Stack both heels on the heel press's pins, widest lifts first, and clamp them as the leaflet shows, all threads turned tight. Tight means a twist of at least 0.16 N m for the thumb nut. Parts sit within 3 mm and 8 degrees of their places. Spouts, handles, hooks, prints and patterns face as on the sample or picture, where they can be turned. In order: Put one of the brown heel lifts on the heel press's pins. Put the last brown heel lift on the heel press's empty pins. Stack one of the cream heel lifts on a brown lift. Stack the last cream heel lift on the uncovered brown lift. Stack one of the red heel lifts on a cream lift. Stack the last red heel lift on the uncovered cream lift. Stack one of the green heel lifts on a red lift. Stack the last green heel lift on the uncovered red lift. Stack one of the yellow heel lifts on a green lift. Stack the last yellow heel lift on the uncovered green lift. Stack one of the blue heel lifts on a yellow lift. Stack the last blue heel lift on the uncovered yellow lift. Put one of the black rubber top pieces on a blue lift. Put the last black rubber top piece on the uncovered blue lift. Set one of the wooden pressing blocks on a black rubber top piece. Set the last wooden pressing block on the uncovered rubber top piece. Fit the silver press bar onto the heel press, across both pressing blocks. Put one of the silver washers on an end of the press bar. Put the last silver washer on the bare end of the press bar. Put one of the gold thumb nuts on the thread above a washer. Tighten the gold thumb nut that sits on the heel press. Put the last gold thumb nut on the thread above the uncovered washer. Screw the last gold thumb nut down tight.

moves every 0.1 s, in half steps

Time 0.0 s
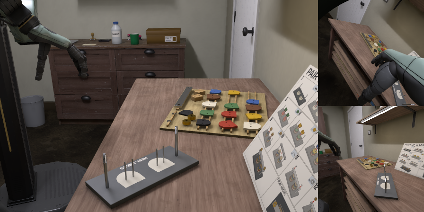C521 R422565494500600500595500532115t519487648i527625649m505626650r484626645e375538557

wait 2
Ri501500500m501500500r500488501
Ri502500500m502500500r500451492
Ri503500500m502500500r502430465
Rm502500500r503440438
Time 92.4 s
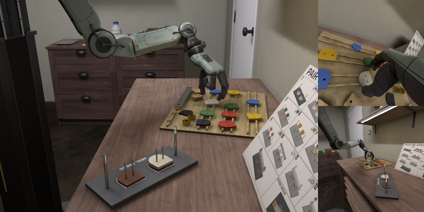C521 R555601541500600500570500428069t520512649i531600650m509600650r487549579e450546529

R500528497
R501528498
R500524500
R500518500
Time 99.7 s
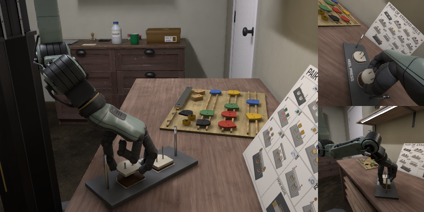C521 R483603411499600501600501494053t520518649i531592650m508590650r487552568e421551487

R500532500
R499524502
R499512502498500499500
hold
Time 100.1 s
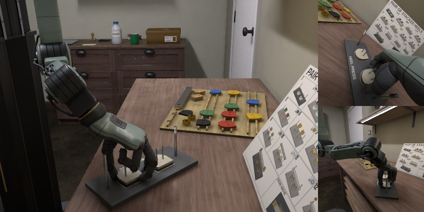C521 R483607411500600500600500494053t520518649i531592650m508590650r487552568e420551487

hold
Rt500505500i500497500m500497500
Rt500499500i500499500m500499500
Ri500501500m500501500
hold
Rt500499500i500501500m500501500
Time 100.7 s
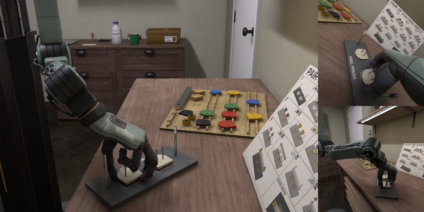C521 R483607411500600500600500494057t519517649i531593650m508592650r487552568e420552487

Ri500501500m500501500
Rt500495500i500505500m500506500r500500501
Rt500493500i499510500m500512500r500498505
Rt500495500i499508500m500513499r500499506
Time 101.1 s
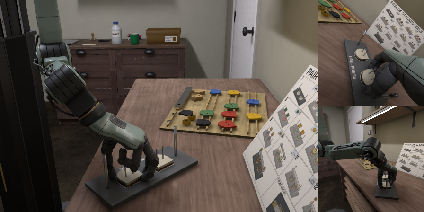C521 R482607411500600500600500494066t519513649i531598650m508597650r487552569e420552487

Ri500504500m500510499r500499506
Rm500502500r500499506
Ri500499500m500497500r500498505
R500492500m500496500r500498504
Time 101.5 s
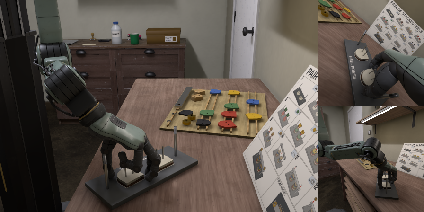C521 R482607411500600500600500494074t519510649i531602650m508605650r487550577e420552487

R500480500m500497500
R503462503
R506444505500502500500r500500501
R514432515500504500500
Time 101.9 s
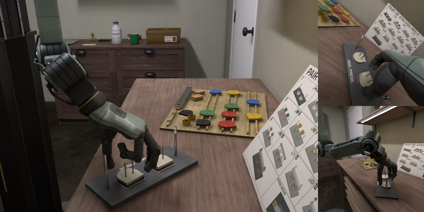C521 R483599411500600500600500493072t519510649i531602650m508602650r487548579e421552487

R524428527500506500500
R537434543502510501500
R551446558502516501500
R563460568501518498500
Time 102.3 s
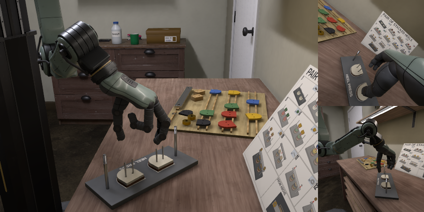C521 R489585419499600500599501487072t519510649i531602650m508602650r487548580e422553492

R569474576501518498500
R571486580500520500500
R571496580500520500500
R571502580501520498500
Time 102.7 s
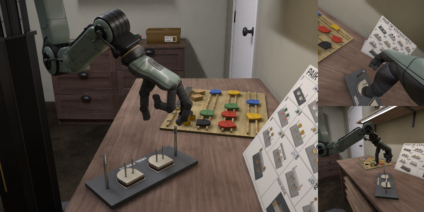C521 R506580438499600500595501470072t519510649i531602650m508602650r487548580e422554501

R571504580501520498500
R571504580500520497500
R571506580500520497500
R571506580501520498500
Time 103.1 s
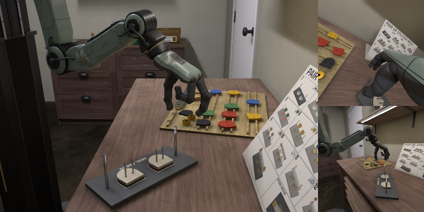C521 R522582456499600500589500455072t519510649i531602650m508602650r487548580e424554506

R571504580501520498500
R572504582500520500500
R572504582500520500500
R571506580501520498500
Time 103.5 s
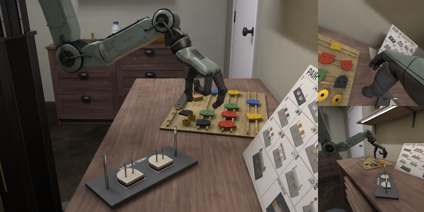C521 R538583475499600500581501441072t519510649i531602650m508602650r487548580e432553508

R571506580501520498500
R569510579501520498500
R569516579501520498500
R568524578501518498500
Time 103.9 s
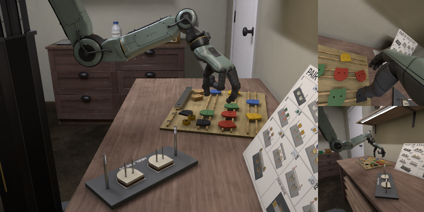C521 R554585493499600500570500429072t519510649i531602650m508602650r487548580e446549513

R564532572500518500500
R552542559500516500500
R535548542501510498500
R520544523501506498500
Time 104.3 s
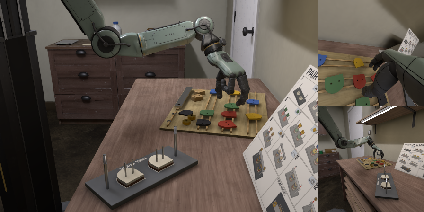C521 R565595506499600500562501421072t519510649i531602650m508602650r487548580e458544519

R508530509
R502518501
R500510500
R500504500
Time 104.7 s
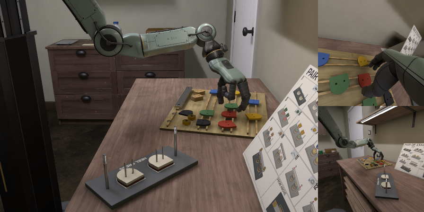C521 R566599507499600500561501421072t519510649i531602650m508602650r487548580e459543519

hold
hold
hold
R498512499
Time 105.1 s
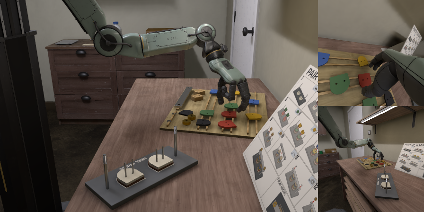C521 R566600507500600500561500421072t519510649i531602650m508602650r487548580e459543519

R498522499
R498528499
R498528499
R498526499
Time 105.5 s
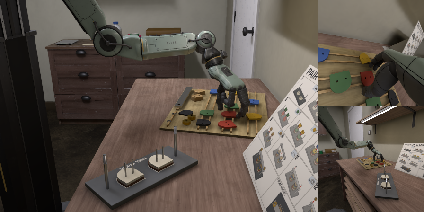C521 R566606507499600500561501421072t519510649i531602650m508602650r487548580e459543519

R500518500
R500508500
R499502502
hold
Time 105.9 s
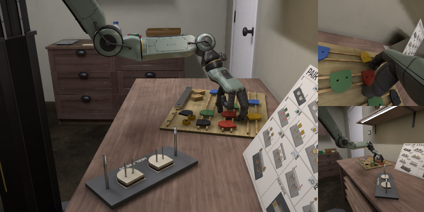C521 R566608507500600500561501421072t519510649i531602650m508602650r487548580e459543519

R500500500
Rt500501500i500499500m500498500
Rt500504500i500496500m500495500
hold
Rt500504500i500496500m500495500
Rt500504500i500495500m500495500
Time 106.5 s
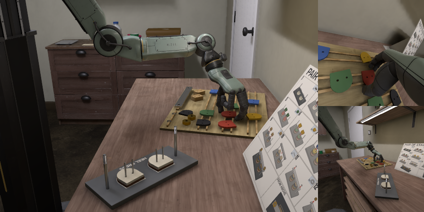C521 R566608507500600500561501421064t519514649i531598650m508597650r487548580e459543519

Rt500504500m500495500
Rt500504500i500495500m500495500
Rt500504500i500495500m500495500
Rt500504500i500494500m501500500
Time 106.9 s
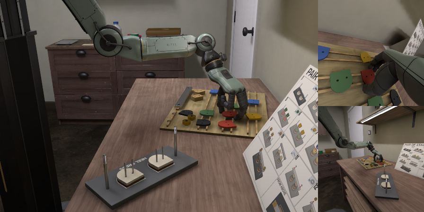C521 R566608507500600500561500421054t519518649i531592650m508591650r487548580e459543519

Rt500501500i500499500m500499500
Rt500504499i500498499m500498499r500500499
Rt501508499i500497499m499495499r500500496
Rt501510499i499495499m500494499
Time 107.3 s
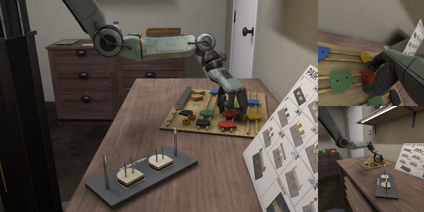C521 R566608507500600500561500421053t519519649i531591650m508591650r487549577e459543519

Rr500500496
Rt501510499i499494499m500493499r500500497
Rr500500497
Rr500500497
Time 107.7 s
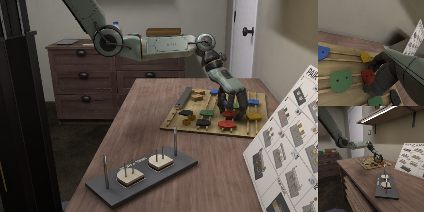C521 R566608507500600500561500421052t520520649i531590650m508591650r487549573e459543519

R500498500r500501497
R499488502
R498474499r500501497
R494464492498502499500
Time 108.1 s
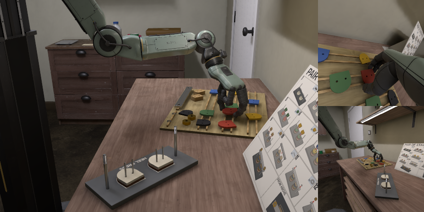C521 R566604507500600500561500421051t520519649i531590650m508590650r487550570e459543519

R486460483500504500500
R472460465500508500500t500510499m500495499r500501498
R458460448500514500500
R446464434500518500500
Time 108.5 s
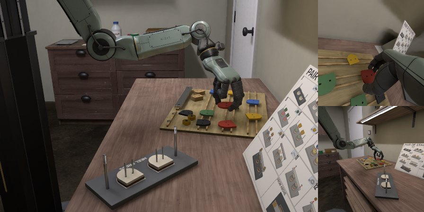C521 R559595498500600500554500416051t520519649i531590650m508590650r487551568e454546517

R440466423500520500500
R435470419499520502500
R432474419499520502500
R432476419499520502500
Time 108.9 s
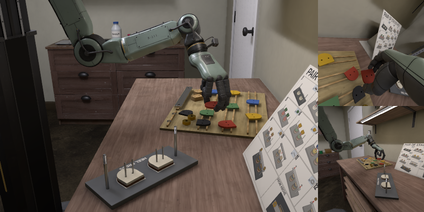C521 R544588480501600500541500409051t520519649i531590650m508590650r487551567e445550512

R435476419499520502500
R434476418499522502500
R434478418499522502500
R435478419499520502500
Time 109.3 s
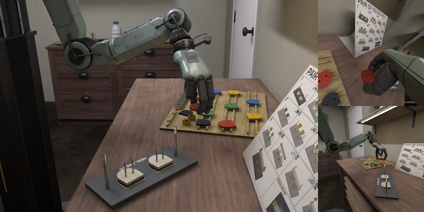C521 R529583462501600500526500403051t520519649i531590650m508590650r487551567e438552508

R434478418499520502500
R434480418499522502500
R434484418499522502500
R434494418499520502500
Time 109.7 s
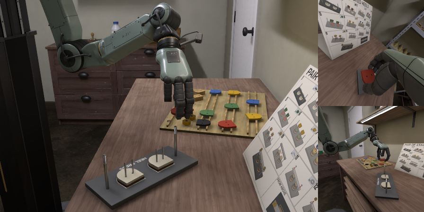C521 R515579443501600500510500400051t520519649i531590650m508590650r487551567e433552505

R435506419499520502500
R443520429499518502500
R454532444499514502500
R469544462499510502500
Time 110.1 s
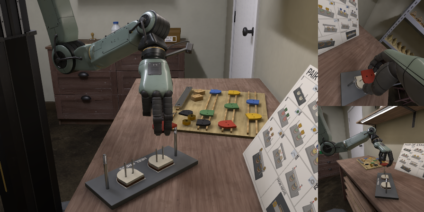C521 R503585429500600501498501400051t520519649i531590650m508590650r487551567e430553502

R481550476497506500500
R491542489497504500500
R497526497
R500512500500500500500
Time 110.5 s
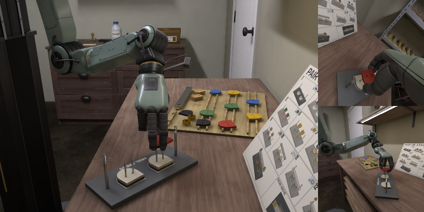C521 R501592427500600500495500400051t520519649i531590650m508590650r487551567e428553503

R500506500
hold
Rt499510499m500495498r500501500
R500500500
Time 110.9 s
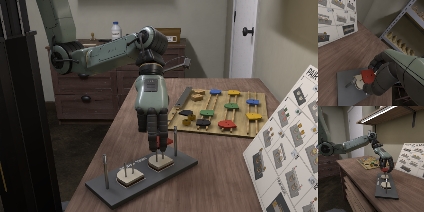C521 R501593427500600500495500400051t520519649i531590650m508590650r487551567e427554503

hold
hold
R500506500
R498510499
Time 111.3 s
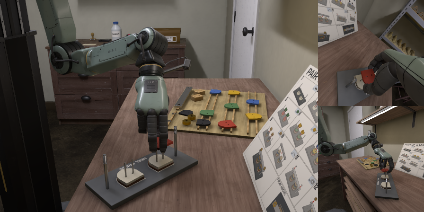C521 R501594427500600500495500400051t519519649i531590650m508590649r487552567e427554503

R498512499
R500514500
R499518502
R500524500
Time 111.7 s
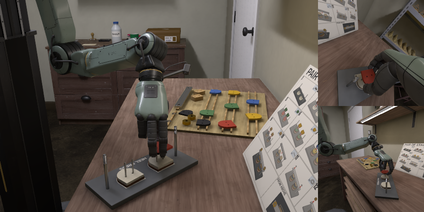C521 R501597427500600500495500400051t519519649i531590650m508590649r487552567e427554503

R500532500
R500534500
R499530502
R499522502
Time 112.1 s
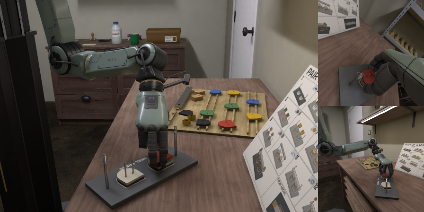C521 R501605427500600500495500400051t519519649i531590650m508590649r487552567e426554504

R500512500
hold
Rt501511499i499495500
hold
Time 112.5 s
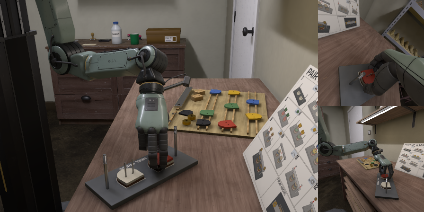C521 R501605427500600500495500400051t519519649i531590650m508590649r487552567e426554504

Rt501508499i499496500m500496499
Rt500503500i500499500m500499500
Rt500499500i500500499m500501500
Ri500501499
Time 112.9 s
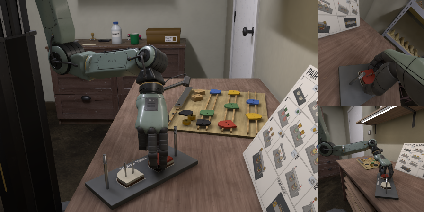C521 R501605427500600500495500400054t519518649i531591650m508591650r487552567e426554504

Rt500499500m500501500
Rt500499500i500501500m500501500
Rt500497500i500503500m500503500
Rt500495500i500507501m500508500r500499503
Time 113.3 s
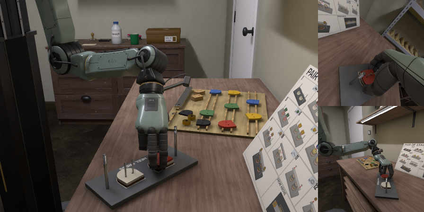C521 R501605427500600500495500400058t518516649i531593649m508593650r487552567e426554504

Rt501496500m500506500r500499506
Rt501499500r500499506
R500498500r500499507
R500486500r500499506
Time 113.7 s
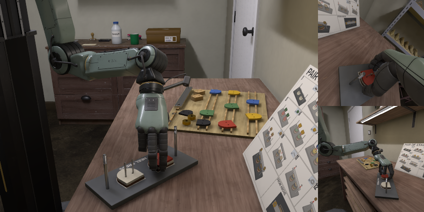C521 R501605427500600500495500400065t519514649i531598650m508598650r487550576e426554504

R502472501500498500500r500498505
R506458508500494500500m501500500
R514450515500488500500
R524454524500480500500
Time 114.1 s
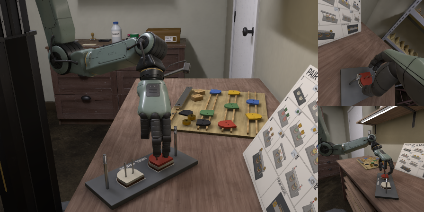C521 R503595429500600500502500400065t519514649i531598650m508598650r487548579e426554504

R533464532500474500500
R538474539500468500500
R543480543500464500500
R544484544500462500500
